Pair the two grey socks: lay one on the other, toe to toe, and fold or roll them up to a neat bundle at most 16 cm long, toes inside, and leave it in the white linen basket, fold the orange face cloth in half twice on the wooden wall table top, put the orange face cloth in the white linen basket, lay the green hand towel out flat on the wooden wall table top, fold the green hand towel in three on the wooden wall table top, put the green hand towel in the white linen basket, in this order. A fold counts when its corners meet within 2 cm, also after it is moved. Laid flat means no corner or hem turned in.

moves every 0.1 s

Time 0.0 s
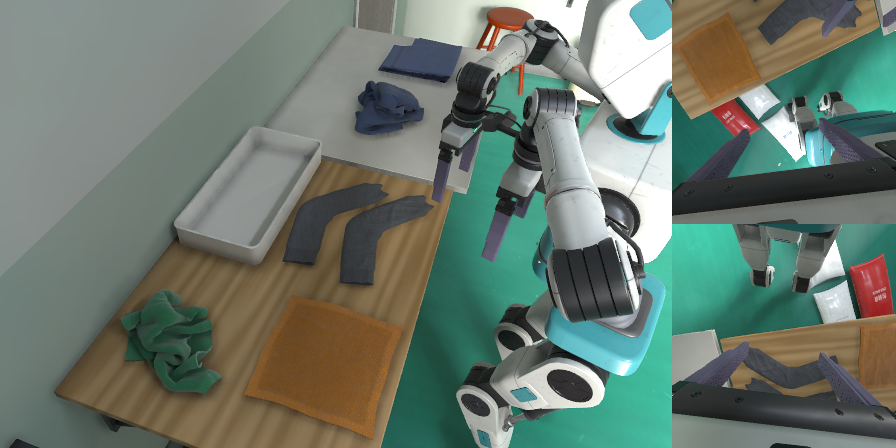C545 R572697483500600500441500419128e619636541 L581671417500600500559500581128e574613343

hold
B505500503
B516500512
B531501524
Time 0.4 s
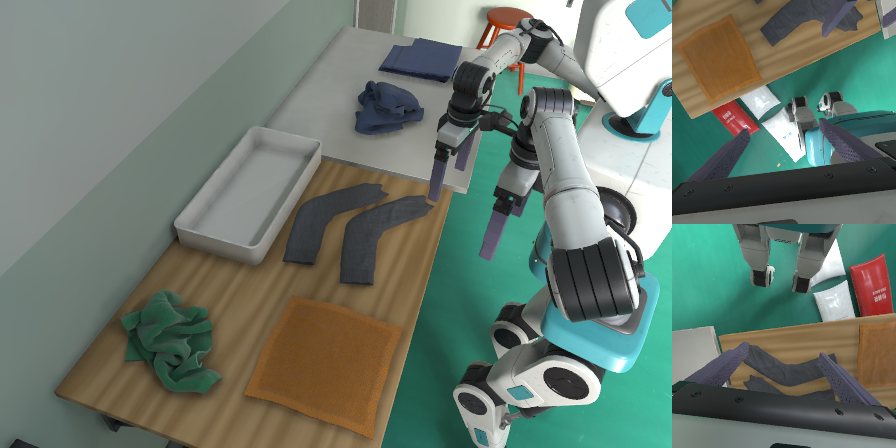C545 R568697484500600500443500418128e615636543 L579671418499600500557500582128e573613343

B544501534
B553502540
R499500500 B556502542
L500500499 B553502541
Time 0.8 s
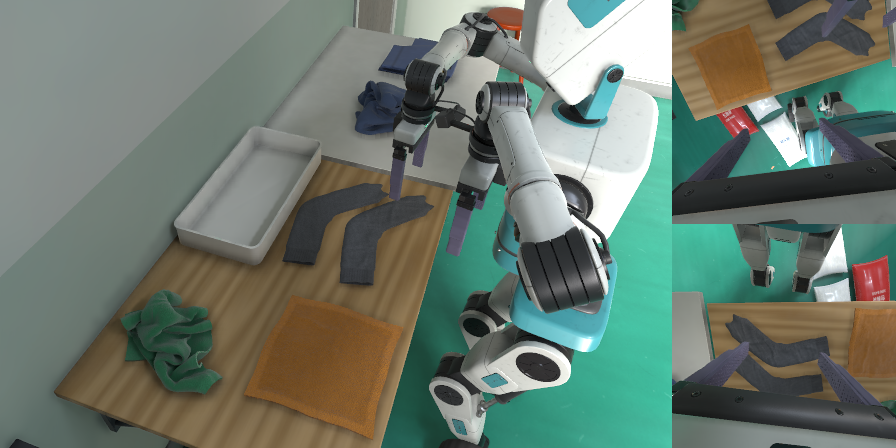C545 R543697485500600500454500411128e585636549 L562671421500600500546500589128e567613346

R500500499 B546502536
B534501527
B520500516
R502499500 L502500500
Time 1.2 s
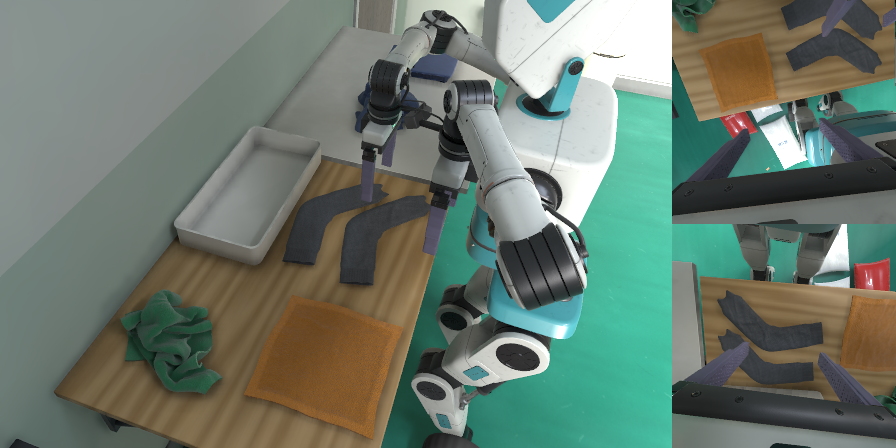C545 R528697485500600500460500408128e563636551 L552671422500600500540500592128e562613348

hold
hold
hold
hold
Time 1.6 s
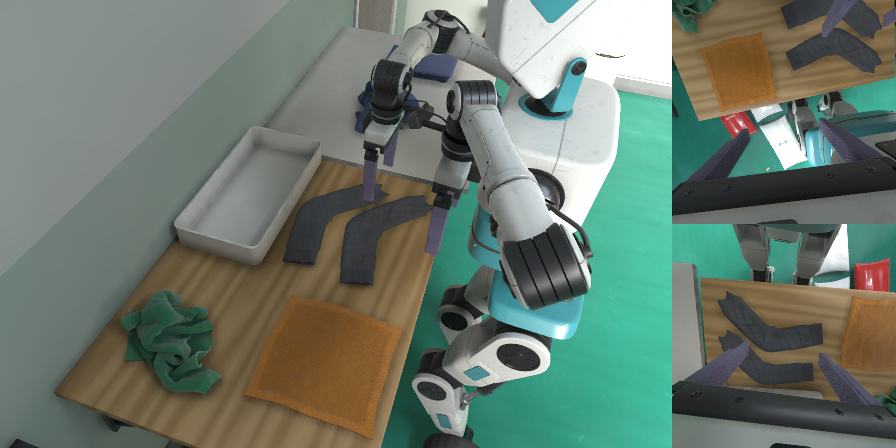C545 R530697484500600500460500408128e563636551 L553671422500600500540500592128e562613348

hold
hold
R499509510500496500490
R499519521500490500472
R499528531500485500500
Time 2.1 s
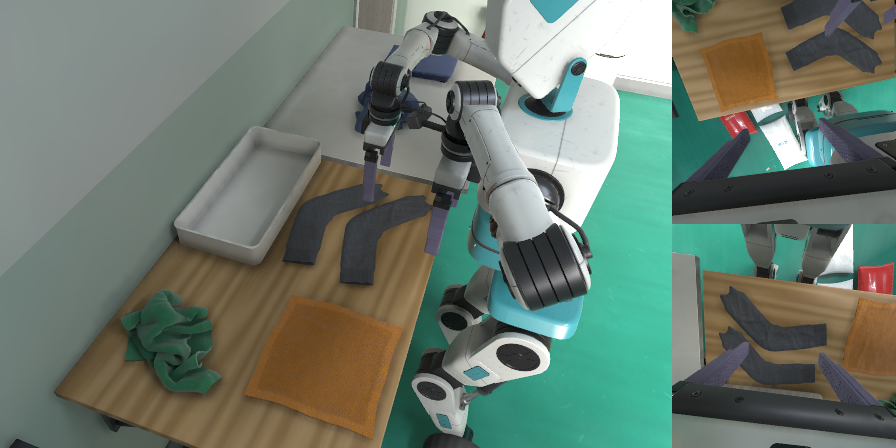C545 R529701489500600500467500406119e564639555 L553671422500600500540500592128e562613348

R498534539500482500464
R497538542500480500500
R497539543501480500481
R498538543501479500500
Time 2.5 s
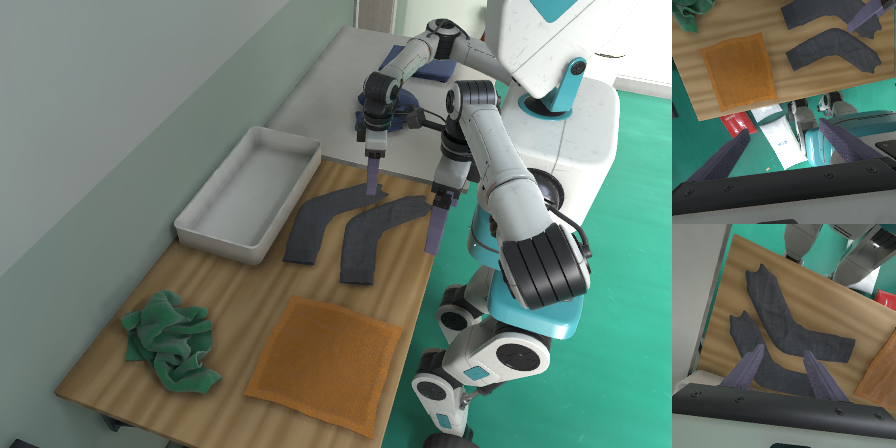C545 R528717507500600500496500400063e571649568 L553671422500600500540500592128e562613348

R498538544500479500483
R498538543500480500500
R497536541500481501490
R497529534501484501500
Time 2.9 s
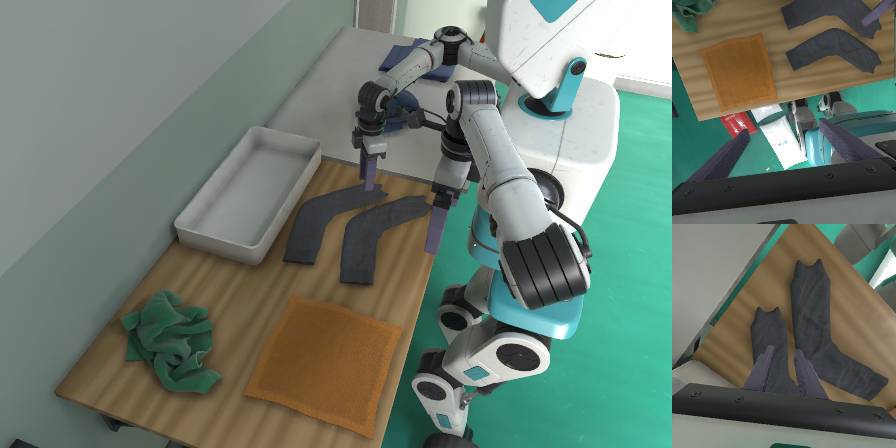C545 R526734526500600499526499404036e580658578 L553671422500600500540500592128e562613348

R499521525501488500500
R499511513500493500500
hold
hold
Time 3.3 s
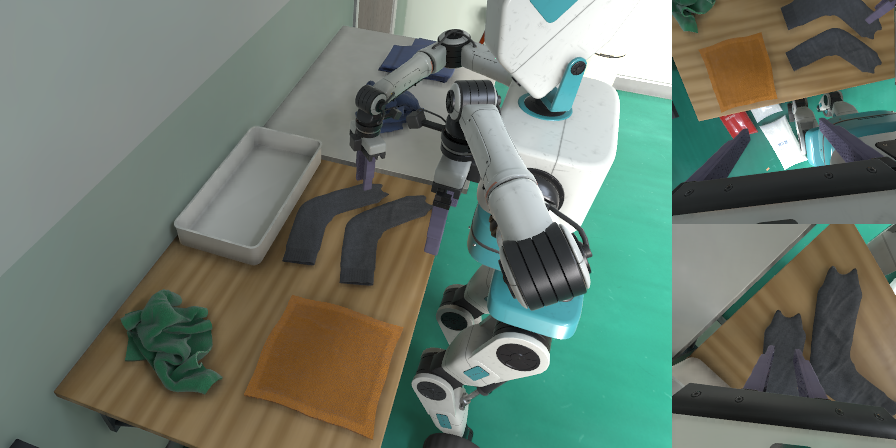C545 R526740533500600499538499407036e583660580 L553671422500600500540500592128e562613348

hold
hold
hold
R501500499
hold
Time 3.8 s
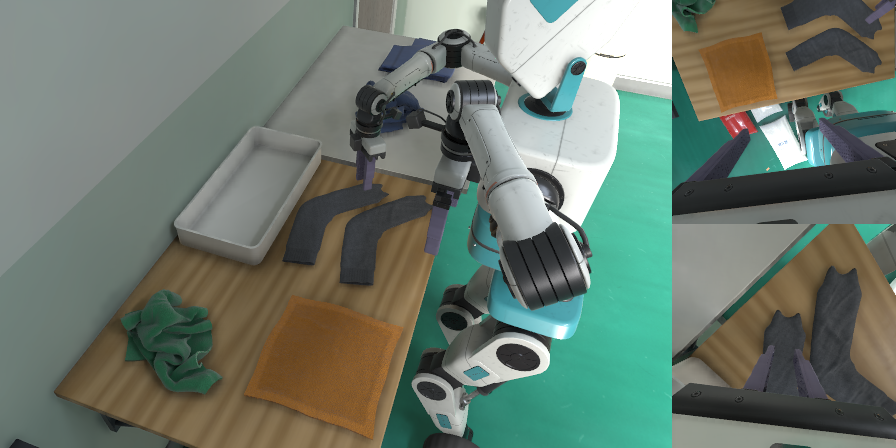C545 R526739532500600500538500407036e583660580 L553671422500600500540500592128e562613348

hold
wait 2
L499500500501499500500
L497499501502496500500
L494498502504494499500
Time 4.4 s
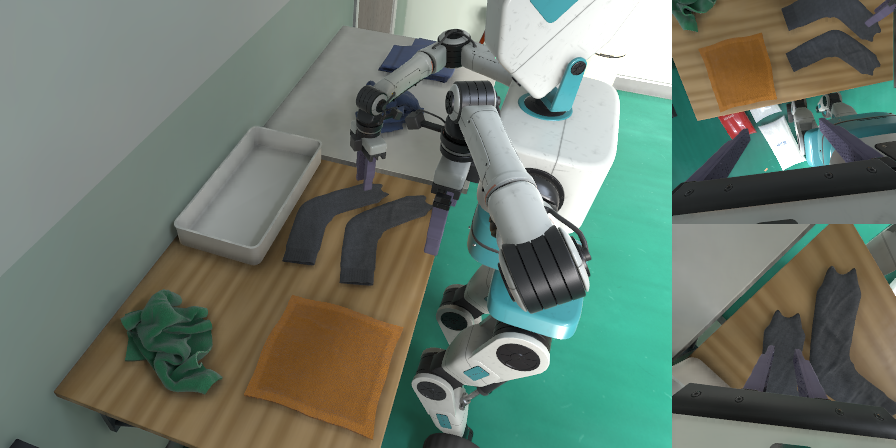C545 R526740532500600500538500407036e583660580 L552671422500600502537499593128e562614347

L491497503505492499500e500510494
L489497504507489499500e501512493
L487497505508487498500e500515491
L485497504509486497500e498519490
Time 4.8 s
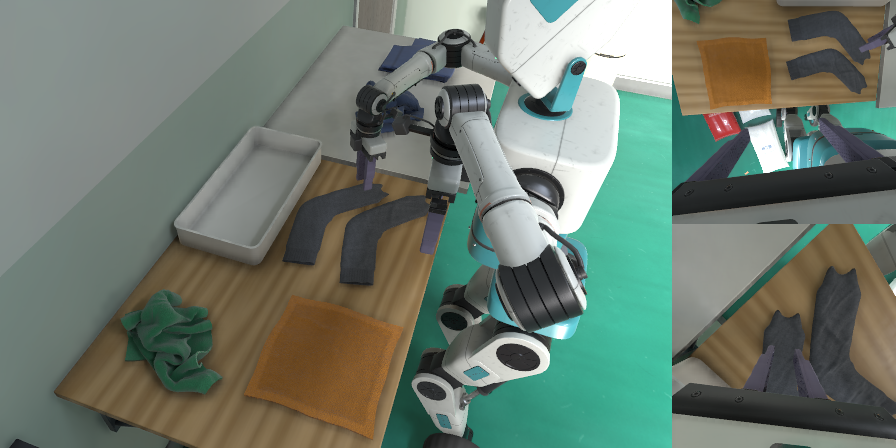C545 R526739532500600500537500407036e583660580 L548670424501599512522488597128e561619344

L483497504510484496500e496524490
L480498505511482495500e495526491
L478499505511481494500e494528492
L477501506511481492500e491530494
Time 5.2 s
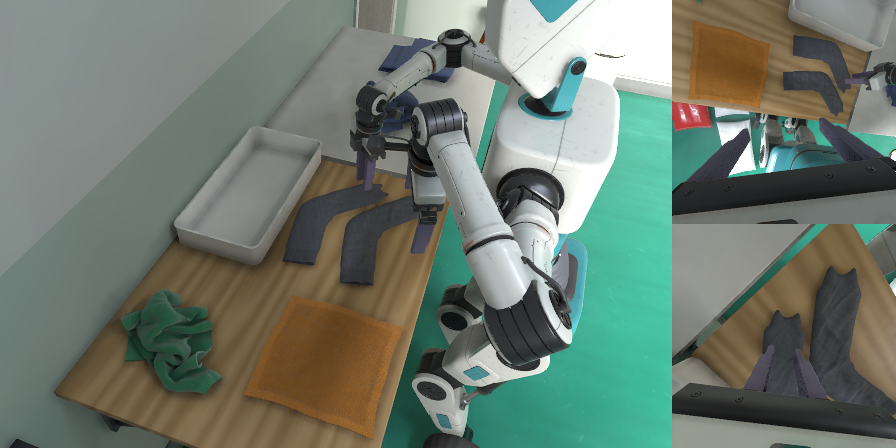C545 R526740532500600500537500407036e583660580 L539669426504596529494471596128e559631340

L476503507510481491500e488531496
L475505508510480489500e486532499
L475508511509481488500e484532501
L475512513508482487500e479532505
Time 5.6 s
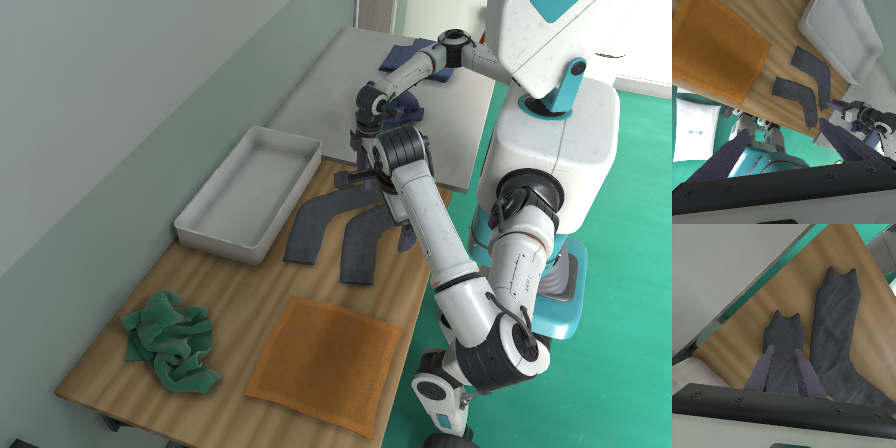C545 R526739532500600500538500407036e583660580 L528671429508589546462460583128e553646339

L476515516506482485500e478534509
Re500498501 L478517520504484485500e475531514
L480520525502485485500e473527517
L481522529500486485500e471523522
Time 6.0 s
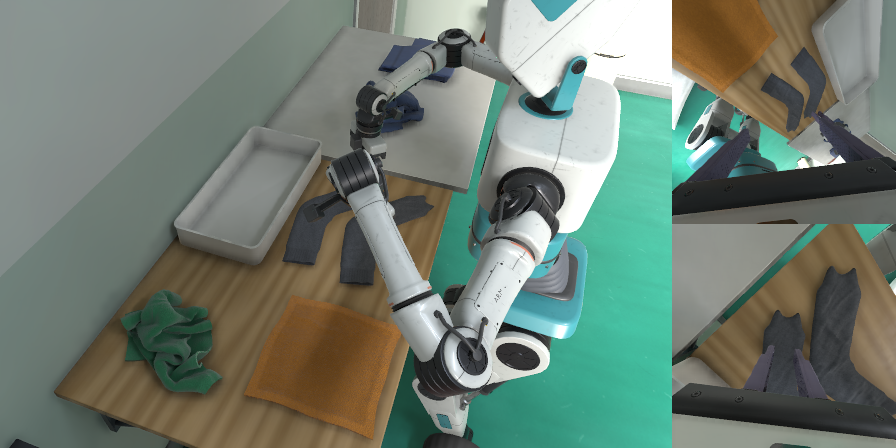C545 R526740532500600500537500407036e583660580 L518679438516582555433468567128e542660345

L485524531497488485500e471520524
L488526533495489486500e471515528
L491527534493490488500e472511530
L493528535491491490500e473505531
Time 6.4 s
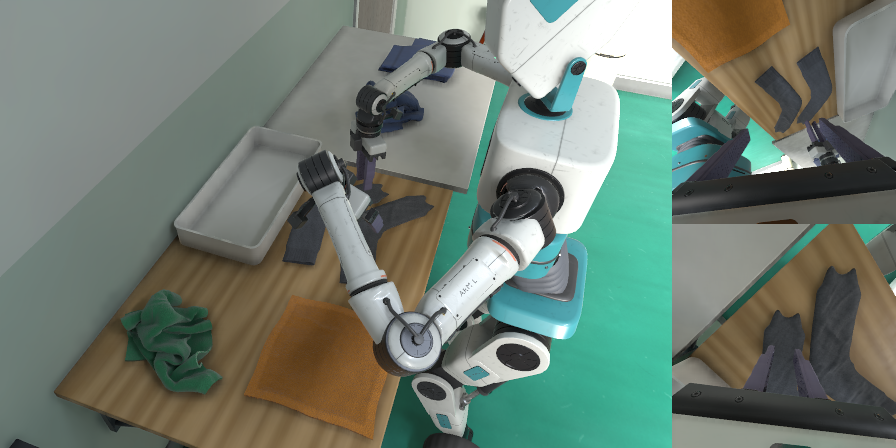C545 R526739532500600500537500407036e583660580 L512690452525581553418489556128e528667357

R500500500 L495528534489491492500e474500533
L497527531487491494500e476497534
L498527528486492497500e478495535
L497526525486493500500e481492534
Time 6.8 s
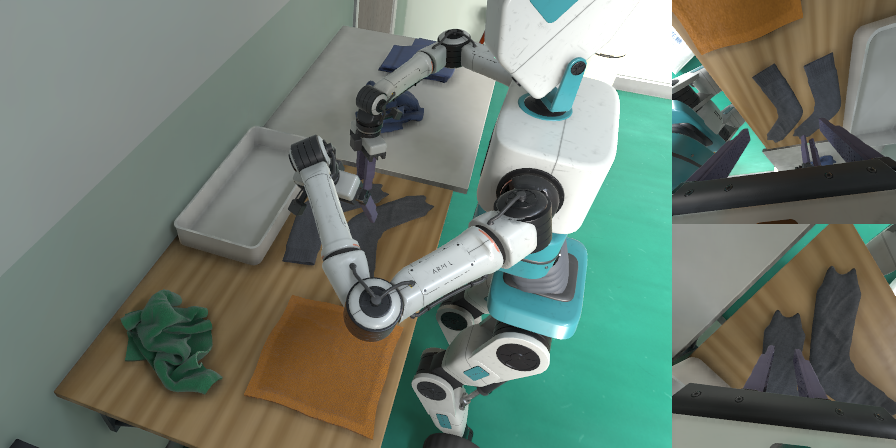C545 R526739532500600500537500407036e583660580 L510702467528588539411508545128e516666373

L496525521486493502500e484490532
L495523517486492504500e486486532
L493521514487492505500e489485528
L491518511488493506500e491485528
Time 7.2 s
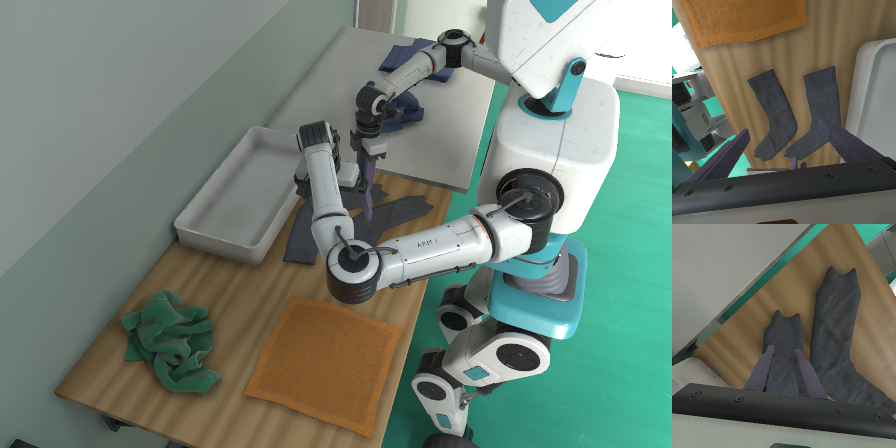C545 R526739532500600500537500407036e583660580 L508713475520595522406513532128e510661387

L490515507489494507500e493485526
L489513504490494508500e495485522
L489510503491495508500e496488519
L490508502493496507500e498488516
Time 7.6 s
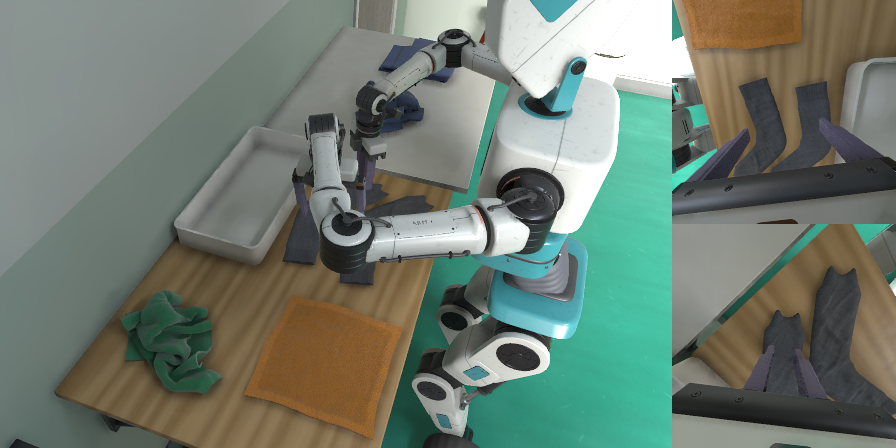C545 R526739532500600500538500407036e583660580 L503719477509599507403507522128e507654397

L491506501495496506500e499488512
Re500497500 L492504500496497505500
L494502500497498504500
hold
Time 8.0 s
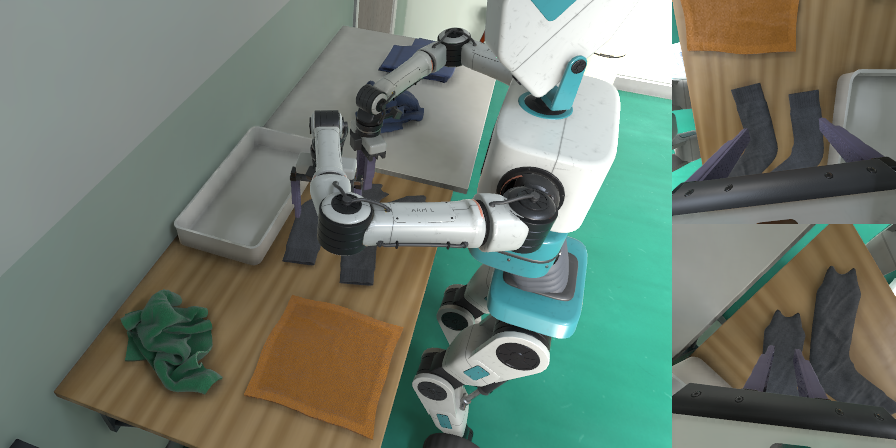C545 R526739532500600500537500407036e583659580 L499720477501600501401501517128e506650402

hold
L500500501500500500500
hold
hold
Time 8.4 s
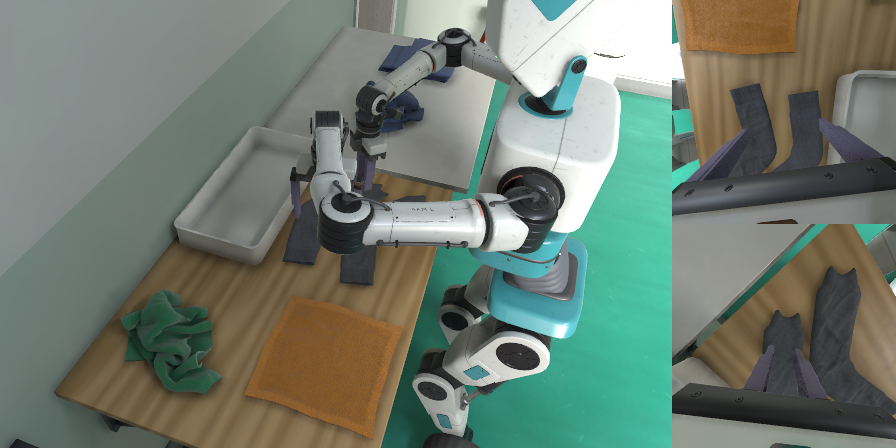C545 R526739532500600500538500407036e583659580 L499721477500600500401500517128e506650402

L493509502500500500476
L485520505500500500460
L477530508500500500460
L473536510500500501460
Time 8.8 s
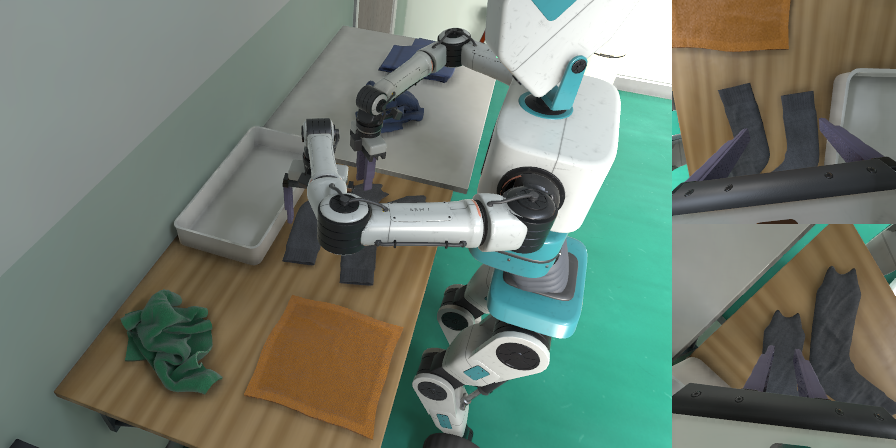C545 R526739532500600500537500407036e583659580 L493729479500600500401500517123e506654406

L476532508500500501460
L482524506500500501460
L490513504500500501460
L497504501500500500473
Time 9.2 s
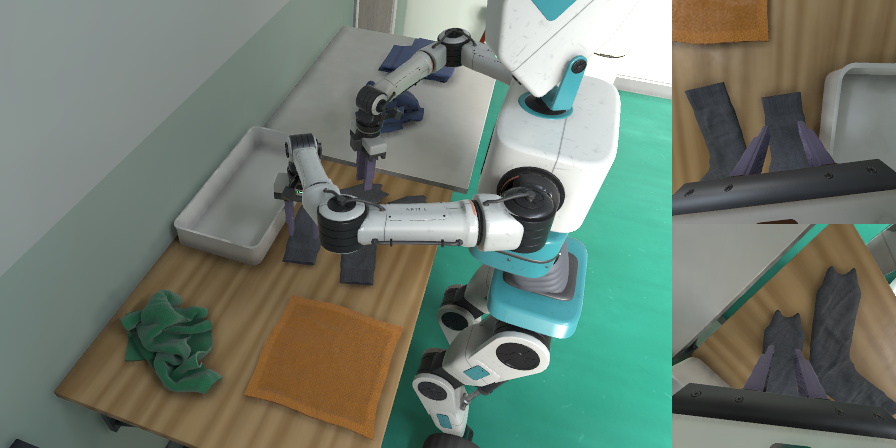C545 R526739532500600500537500407036e583659580 L485740482500600499401500517043e506660411

hold
hold
hold
hold
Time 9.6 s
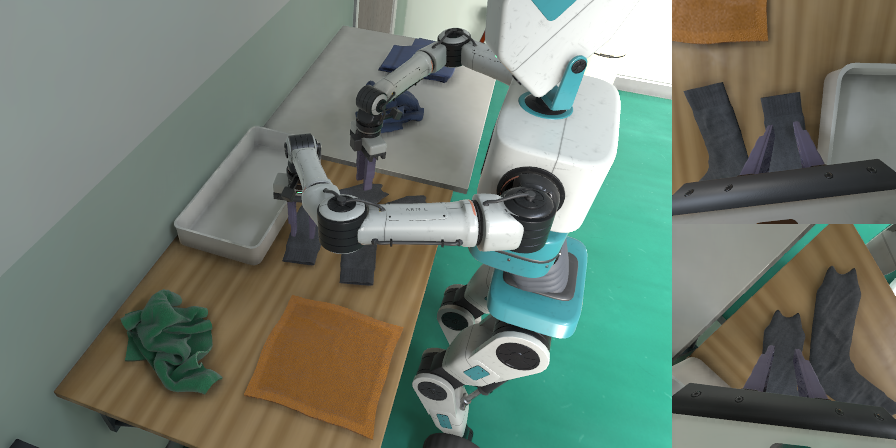C545 R526739532500600500538500407036e583659580 L485740482500600500401500517036e506660411

R500507500 L500507500
R500514500 L500514500
R500518500 L500518501
R500518500 L500518501
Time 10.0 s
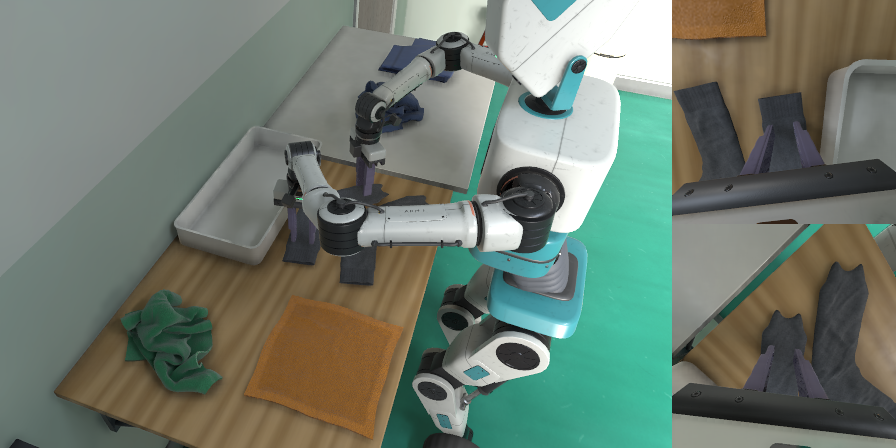C545 R526746532500600500538500407036e582662580 L485746482500600499401500517036e506662412

R500517500 L500517500
R500515500 L500515500
R500509500 L500509500
hold
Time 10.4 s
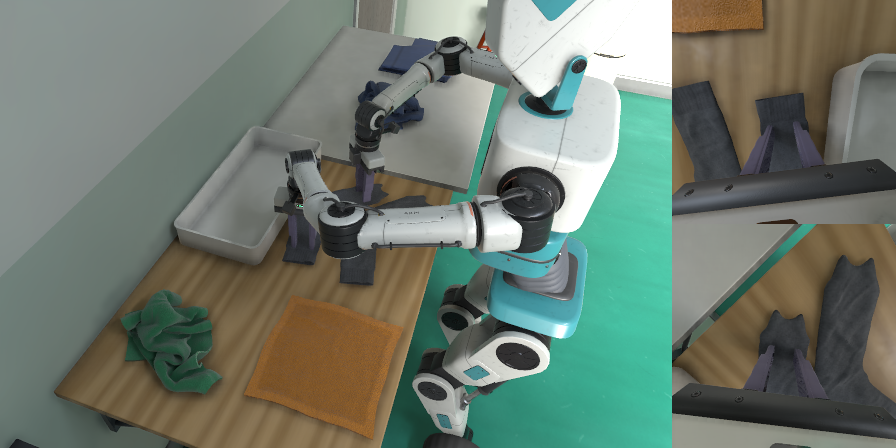C545 R526750532500600500538500407036e582665579 L485750482500600500401500517036e507665413

hold
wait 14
R500503500500500500493 L500503500500500500493
R500504500500500500490 L500505500500500500490
R500504500500500500490 L500505500500500500490
